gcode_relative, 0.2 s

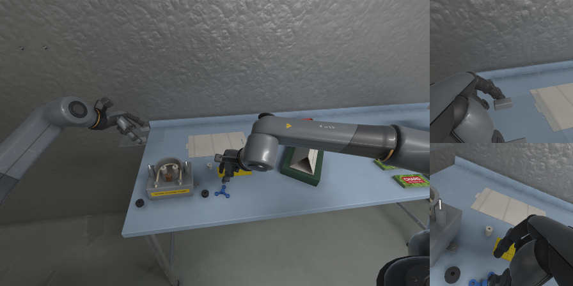R 504 -148 950, 3 28 -96, 97 -22 -4, 13, tips 17 25 123, 25 67 125, 6 44 75, -13 40 66. L 705 119 1029, -6 -57 -82, -100 3 6, 51, tips 17 -1 124, 28 -94 125, 6 -45 64, -14 -43 56. Base. Head -14 39. Camera 133 -21 1406, 75 -19 -63, -25 -97 0

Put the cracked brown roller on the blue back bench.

T1 G91 G1 X5.6 Y19.0 Z39.8 A-0.8 B0.0 C-0.8 S13.8
T2 G91 G1 X0.0 Y0.0 Z0.0 A0.0 B0.0 C0.0 S36.3
T2 M100 (thumb) -0.5 1.0 0.0
T2 M100 (index) 0.0 -1.1 0.5
